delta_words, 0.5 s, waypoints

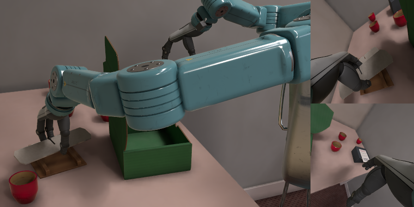R 78 364 1173, 0 100 0, -82 0 57, 96, tips 15 -12 123, 21 106 124, 4 106 125. L -242 471 838, 2 100 -1, 75 -2 -66, 32, tips 15 -22 124, 21 -71 125, 4 -67 124. Base. Camera 525, 0 39 92, 100 0 0

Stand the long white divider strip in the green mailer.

R right 0 L up 18 close 15t501490498i499510499m500500500 B500500500
